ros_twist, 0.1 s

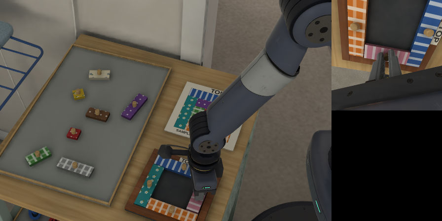R 440 29 33, 2 2 -100, 9 -100 -2, 10. Base. Camera 542 641 1060, -2 -64 -77, -100 2 1

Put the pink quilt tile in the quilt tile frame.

twist: {linear: {x: -0.006, y: 0.003, z: -0.014}, angular: {x: -0.02, y: 0.04, z: 0.01}}
gripper: {position: 0.000}
cmd_vel: {linear: {x: 0.000, y: 0.000}, angular: {z: 0.00}}
